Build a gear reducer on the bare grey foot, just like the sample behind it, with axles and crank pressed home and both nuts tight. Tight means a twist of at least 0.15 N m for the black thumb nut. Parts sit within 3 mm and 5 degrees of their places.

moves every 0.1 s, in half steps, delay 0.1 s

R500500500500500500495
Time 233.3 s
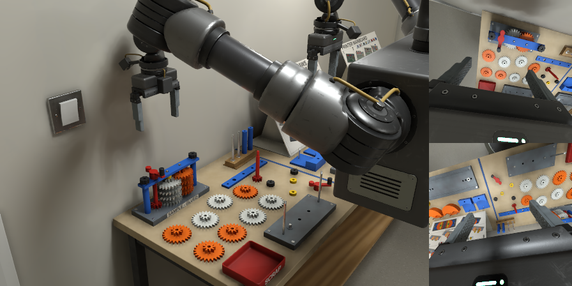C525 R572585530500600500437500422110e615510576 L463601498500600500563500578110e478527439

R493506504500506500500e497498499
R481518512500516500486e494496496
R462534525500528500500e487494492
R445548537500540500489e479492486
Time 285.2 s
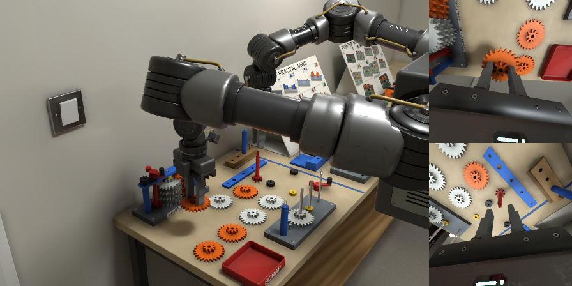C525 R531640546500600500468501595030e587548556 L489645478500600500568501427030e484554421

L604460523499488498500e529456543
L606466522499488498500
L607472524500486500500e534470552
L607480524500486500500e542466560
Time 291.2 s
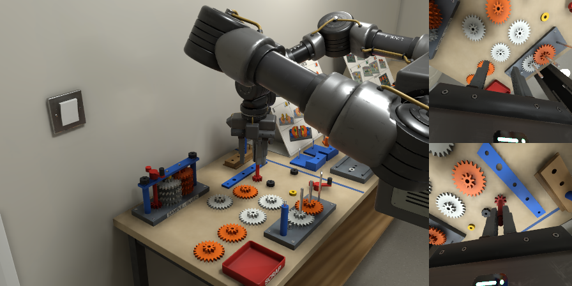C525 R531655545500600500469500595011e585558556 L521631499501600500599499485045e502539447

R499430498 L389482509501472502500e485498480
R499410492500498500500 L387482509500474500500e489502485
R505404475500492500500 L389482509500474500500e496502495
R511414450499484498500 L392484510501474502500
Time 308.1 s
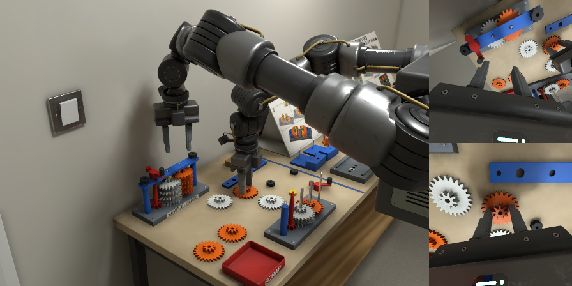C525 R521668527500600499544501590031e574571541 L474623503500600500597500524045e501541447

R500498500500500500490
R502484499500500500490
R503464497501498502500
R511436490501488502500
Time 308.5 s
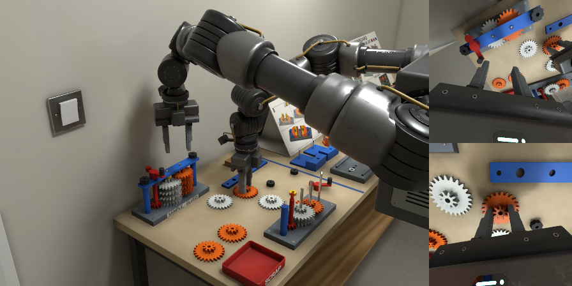C525 R521668527500600499544500590030e574571541 L474623503500600500597500524045e501541447

R525416479500474500500
R544410467499454498500
R559418456499438498500e526418521
R570428450499428498500
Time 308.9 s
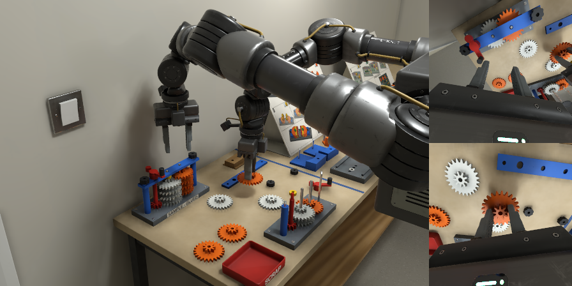C525 R525653523499600500528500596030e577559546 L474623503500600500597500524045e501541447

R573438447499428498500
R573450447499428498500
R571462446499426498500
R571476447499426498500
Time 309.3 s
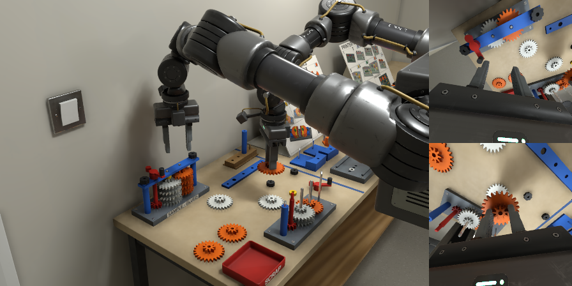C525 R539640513499600500479500598030e582545549 L474623503500600500597500524045e502541447

R571488446499426498500
R571500447499426498500
R567506449499430498500
R556506459499442498500
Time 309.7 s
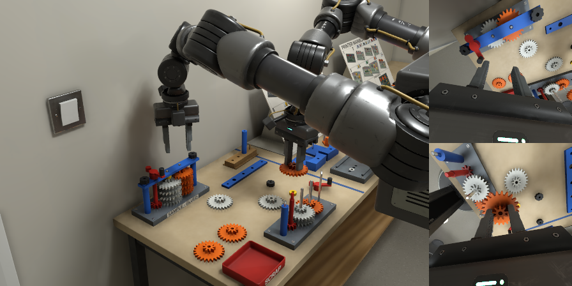C525 R554637503500600500434500575030e584540548 L474623503500600500597500524045e501541447

R542504467500456500500
R525504481500474500500e494492489
R511502490500488500500e496494493
hold
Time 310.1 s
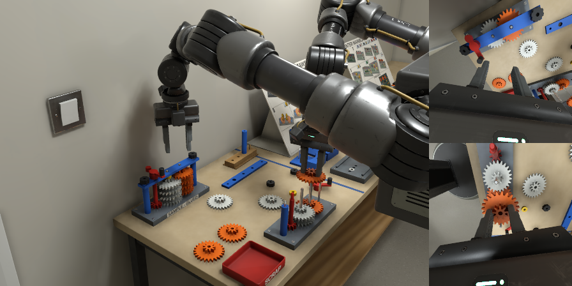C525 R563638496500600500413500550030e582539546 L474623503500600500597500524045e502541447

hold
hold
hold
R500508500
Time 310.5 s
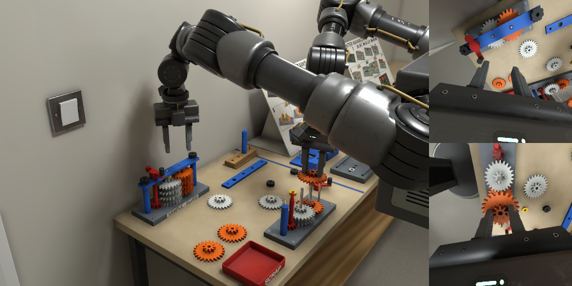C525 R563638496500600500413500549030e582539546 L474623503500600500597500524045e501541447

R499514498
R499518498
R500516500
hold
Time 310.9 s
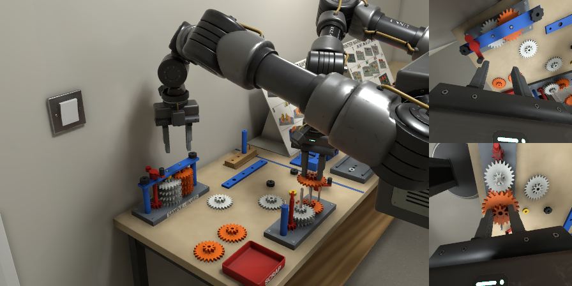C525 R563641496500600500413500549030e581541546 L474623503500600500597500524045e501541447

hold
R500500500
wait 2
R500516500
R500534500
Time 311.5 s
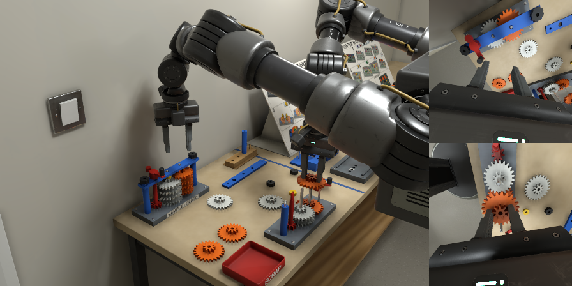C525 R563642496500600500413500549030e581542546 L474623503500600500597500524045e501541447

R502552499
R500558500
R500550500
R502536499
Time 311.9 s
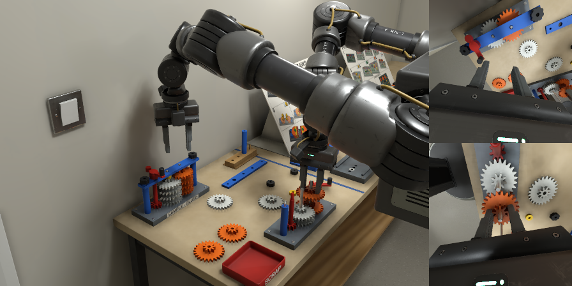C525 R563652496500600500413500549030e578550546 L474623503500600500597500524045e501541447

R500524500
R500520500
R500512500
hold
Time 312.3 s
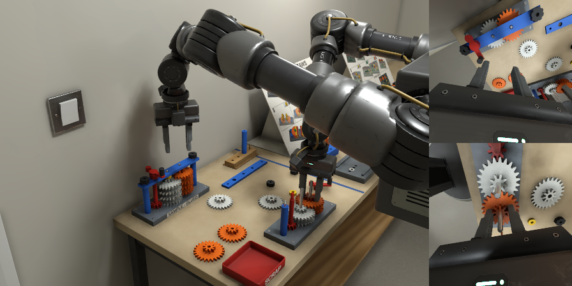C525 R563657496500600500413500549030e577556545 L474623503500600500597500524045e501541447

hold
R500500500500498500514 L512510505
R500498500500498500511 L526524508
R500482500 L542540514
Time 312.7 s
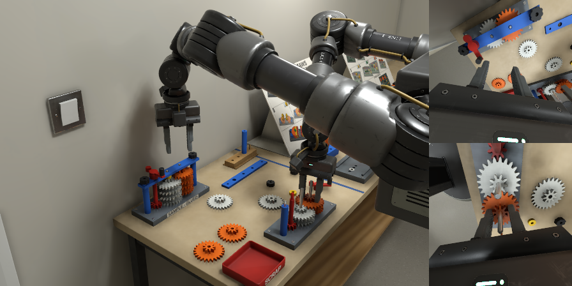C525 R563657496500600500412500548039e577556545 L476625504500600500597500524045e501541448

R500460500 L554552518
R500432500e513436502 L566562523
R503416501500502500500e520424502 L573568525
R500420506500508500500e524428503 L575572524
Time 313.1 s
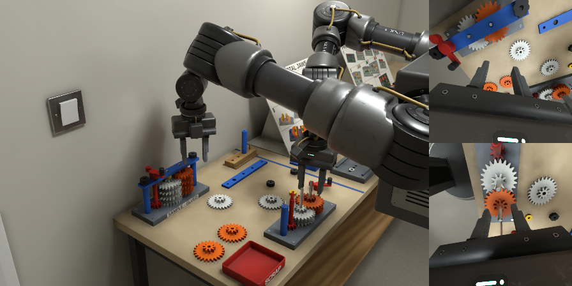C525 R563648496500600500412500548041e578550546 L487636508500600500597500524045e501547449

R495440512499516498500 L571574523
R489466525499532498500 L557578519
R484486535501548497503 L540578514
R481498546501562497500 L523570507
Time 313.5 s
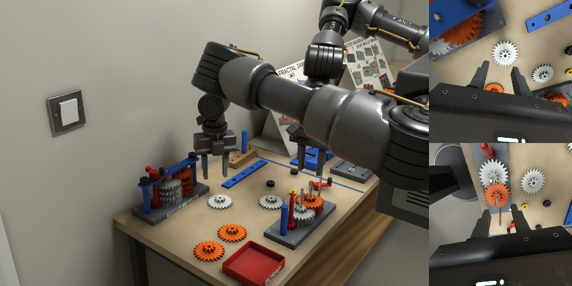C525 R561637499500600500421500561041e583539547 L499651512500600500597500524045e504557454

R479502551502568499500 L509550503
R479502553502572499495 L503528501
R479502553501572497500
R477502554501572497500 L500502500
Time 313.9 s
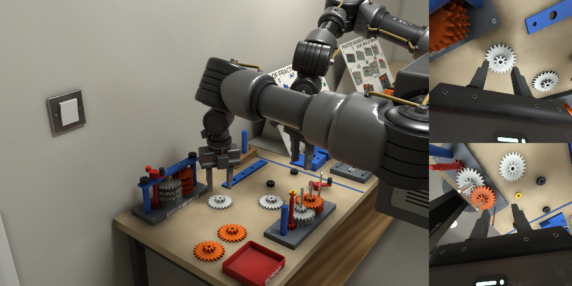C525 R557637509502600501458500591040e587541553 L501660513500600500597500524045e505564457

R477502554501572497500e517506520 L500500500500498500500
R477502554499572498500
R477500554500572500500
R480502555501574497500
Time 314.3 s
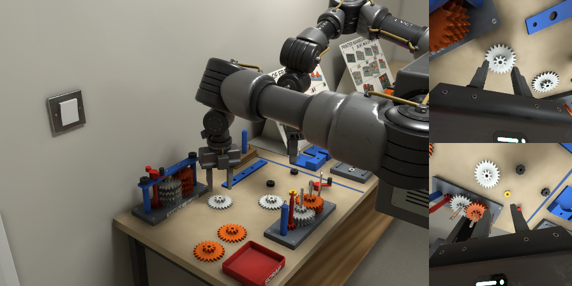C525 R552638520504600499507501600039e591543557 L501660513500600500597500525045e505565457

R477502554501574497503
R477502554499574498500
R477502552500572500497
R477502552500572500500e509508510
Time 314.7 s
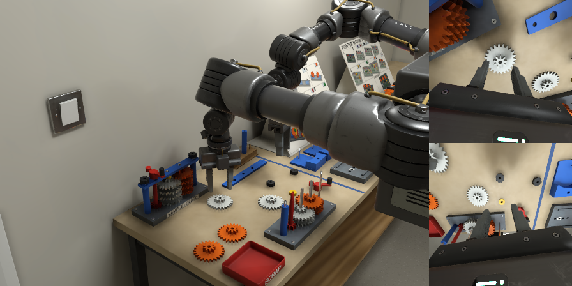C525 R548638531504600497556500583042e594546561 L501660513500600500597500525045e505565457

R477502554499572498493e508494504
R477500554497572499500e508492504
R475500552498572501500e507508508 L499500498
R475500554500574500500
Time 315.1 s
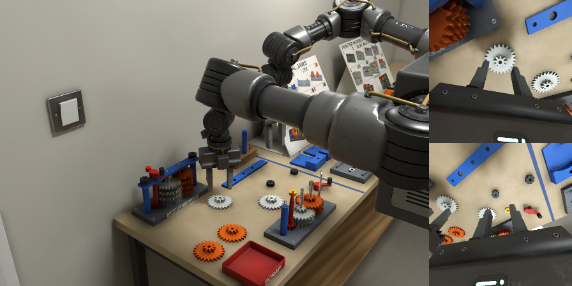C525 R543639541503600494589500546035e595546562 L501660513500600500597500525045e505565457

R475502554498574501500
R475502554498574501500
R477502552498572501503
R475500554500572500500
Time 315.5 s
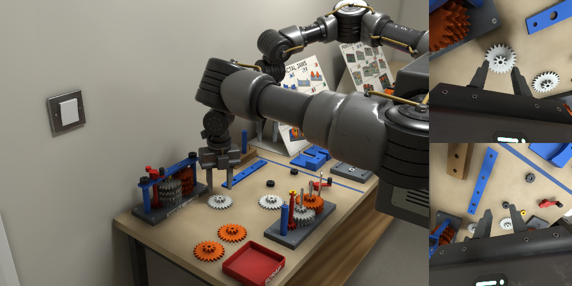C525 R538639552499600492600500496035e596551564 L501660513500600500597500525045e505565457

R477502554498572501495e496512499
R475502554498574501500e492510496
R475502554498572501500e492514496
R475502554501572502500e490518495
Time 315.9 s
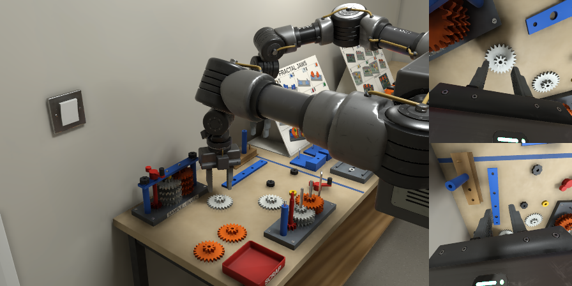C525 R533639563495600492585500448033e596554564 L501660513500600500597500525045e505565457

R475502554501572502500e487516492
R475500554499572503500e484512488
R474500557499574503503
R475502554501570502500
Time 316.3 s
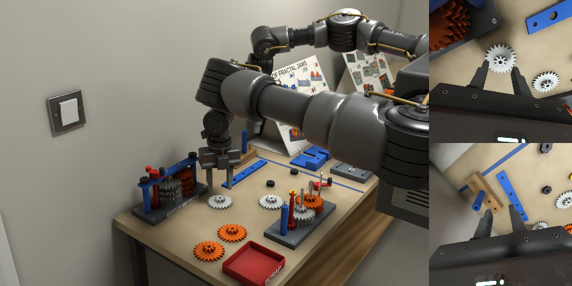C525 R528640574491599494549500413033e593557562 L501660513500600500597500525045e505565457

R478504549501566502500
R484502541501554502495
R487500532501540502500
R493500517501522502500e487500487
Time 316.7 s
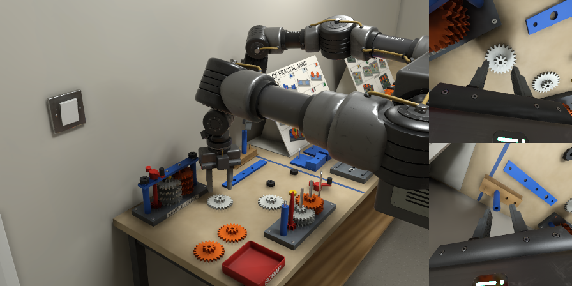C525 R524640583488599499509500400036e587561558 L501660513500600500597500525045e505565457

R496498508502510499500e496494495
R499498503 Le504494501
hold
hold
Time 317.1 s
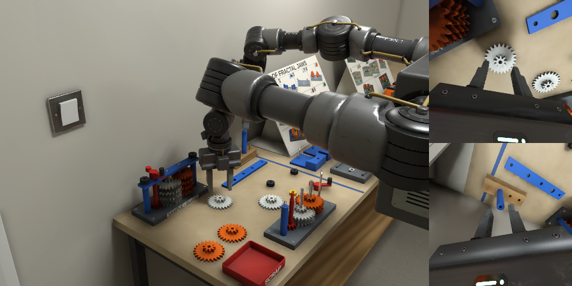C525 R523640585488599500502500400031e585561555 L501660513500600500597500525045e505565457

hold
hold
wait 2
L500516500
L500532500
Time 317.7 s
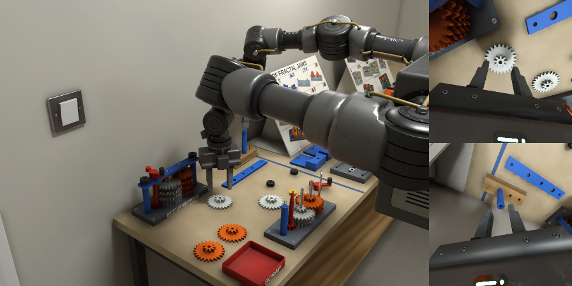C525 R523640585488599500502500400031e585561555 L501660513500600500597500525045e505564457

L502542499
L500538500
L500526500
L500512500500500500460
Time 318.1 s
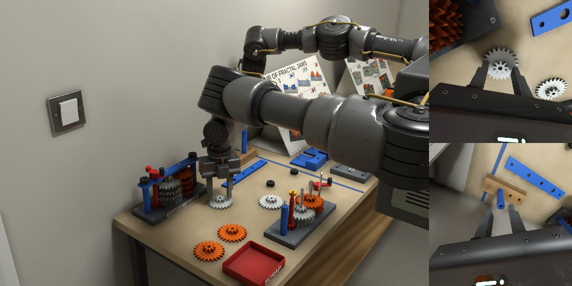C525 R523640585488599500502500400031e585561555 L501668513500600500597500525045e506569458

L500502500500500500460
L502500499500500500460
hold
L502496499
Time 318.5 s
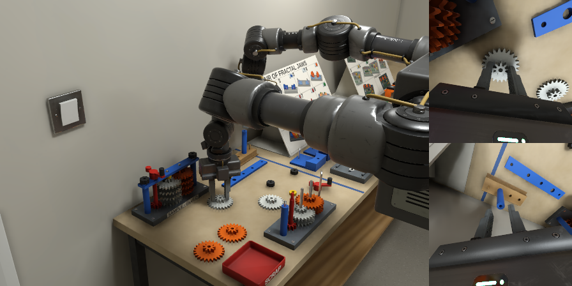C525 R523640585488599500502500400031e585561555 L501668513500600500597500525030e507570458

L502480499500502500500
L506460500500506500500
L524436503500518500500
L544422505500534500500
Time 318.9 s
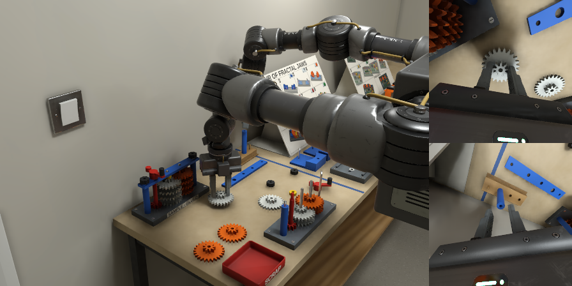C525 R523640585488599500502500400031e585561555 L502663513500600500598500522030e506568457

L563412507500548500500
L575414503500556500500e519420506
L586420493497560499500
L591434477497560499500
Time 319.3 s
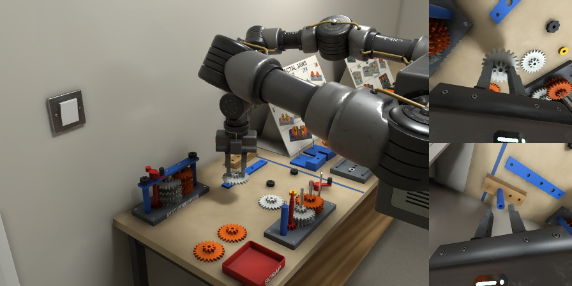C525 R523640585488599500502500400031e585561555 L515647514499600501599501488030e507554457

L593456455499556498500
L590472439500552500500
L590488427500548500500e495470485
L589496423499544498500e502478493
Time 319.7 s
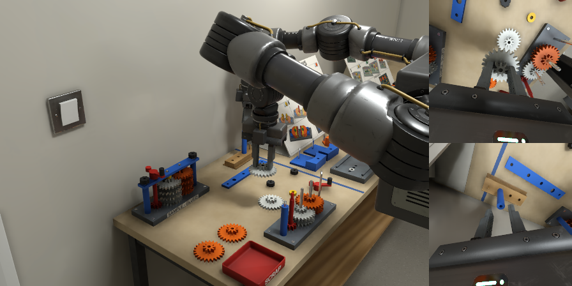C525 R523640585488599500502500400031e585561555 L533638505499600501588501452030e508543456

L587500424499540498500
L578500429497536499500
L564502439497530499500
L548502455497524499500
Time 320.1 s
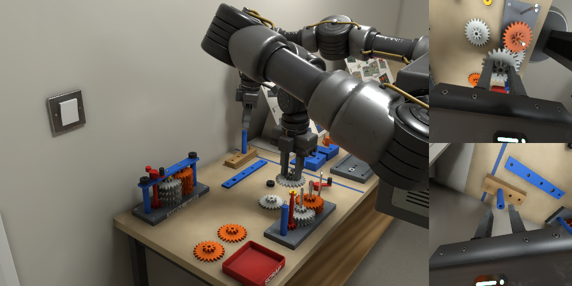C525 R523640585488599500502500400031e585561555 L550638491500600500572501430030e509539455

L526500477
L511500490500506500500
hold
hold
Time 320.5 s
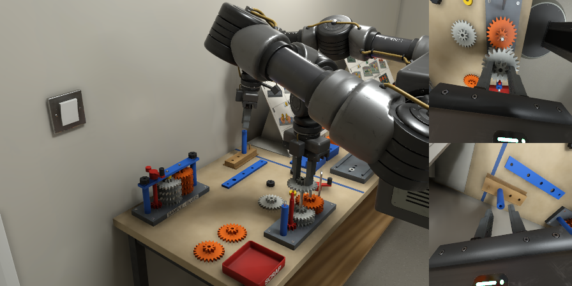C525 R523640585488599500502500400031e585561555 L555638486500600500565500424030e511539456

hold
L503508501
L503514501
L503518501
L501516502500498500500
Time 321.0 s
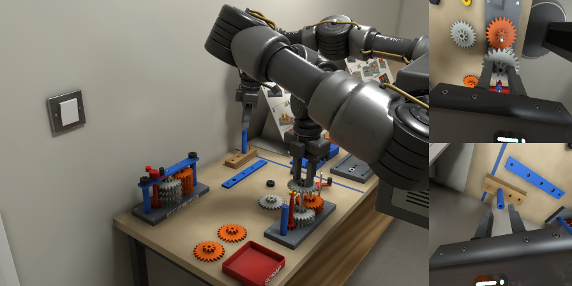C525 R523640585488599500502500400031e585561555 L555639486500600500565500424030e511540457

L500510500
hold
hold
L500514500
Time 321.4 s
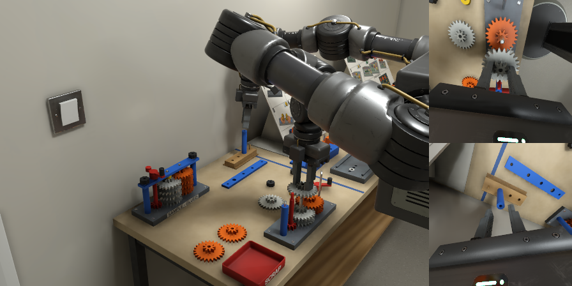C525 R523640585488599500502500400031e585561555 L555642487500600500566500425030e511542458

L500530500e501522508
L500544500e502534512
L500548500e502538512
L502542499e501530508
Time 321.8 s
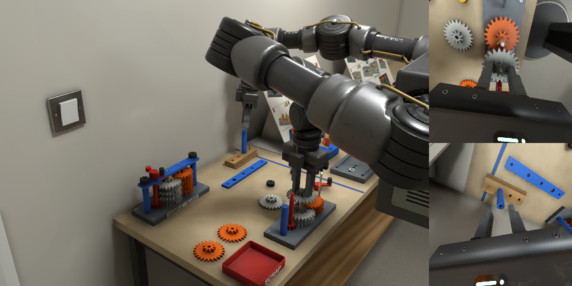C525 R523640585488599500502500400031e585561555 L555648486500600500566500425030e511546459

L500530500
L500522500
L500518500
hold
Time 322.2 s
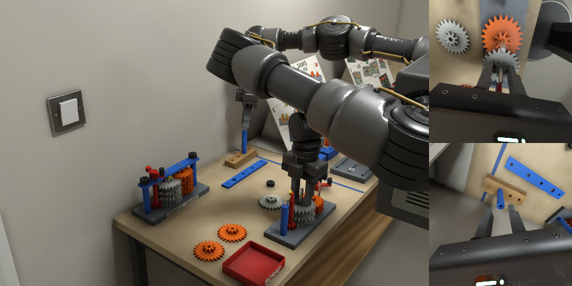C525 R523640585488599500502500400031e585561555 L555654486500600500566500425030e511551460

L500504500
hold
hold
R498514501 L500502500500500500515
R498528501 L500498500500500500511
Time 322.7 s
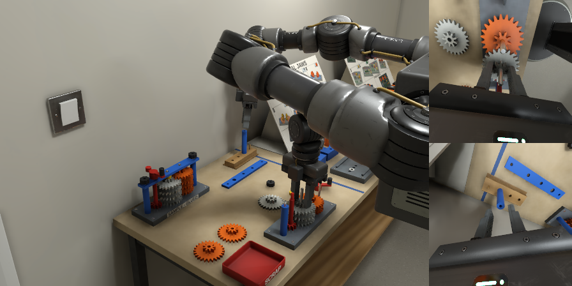C525 R523640585488599500502500400031e585561555 L555655487500600500566500425030e511552461

R497542499 L500484500
R498546501 L500464500
R499544498 L500438500
R500536500 L499422498
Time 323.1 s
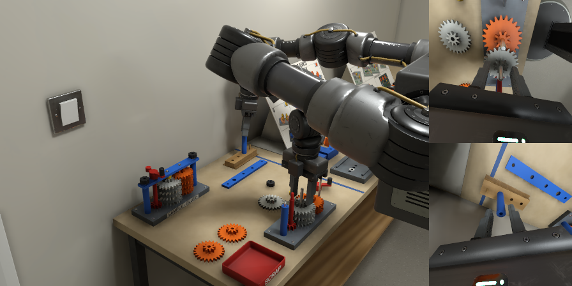C525 R523649585488599500502500400031e583566554 L555650487500600500566500425041e511550460

R500522500 L485426492500502500500
R499512498500500500469 L467442483
L438466472499504498500e459466444
R497498499 L416482462500508500505
